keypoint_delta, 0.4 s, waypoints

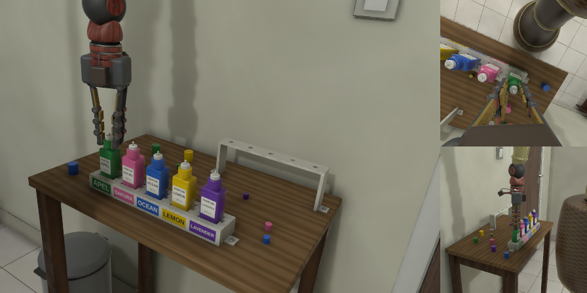R -223 302 748, 0 100 0, -100 0 10, 25. Base. Camera 433, 3 38 93, 100 -9 0

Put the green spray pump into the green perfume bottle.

R499501501504500475496499522
